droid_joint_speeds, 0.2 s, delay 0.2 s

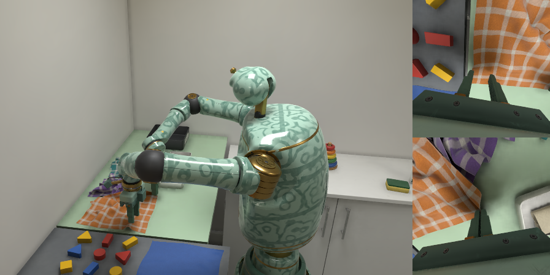R joints 108 20 -112 94 -110 82 54, 513 -73 29, 0 0 -100, -9 -100 0, 2. L joints 118 24 -124 95 -98 73 38, 533 131 50, 1 0 -100, -8 -100 0, 34. Torso joints 227. Base. Camera 128 1188 857, 13 -91 -40, -99 -15 3

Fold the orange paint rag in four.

[0.00, 0.00, 0.00, 0.00, 0.00, 0.00, 0.00, 1.00, -0.02, 0.05, -0.01, 0.25, -0.14, -0.07, 0.56, 0.69, 0.000, 0.000, 0.000, 0.00]
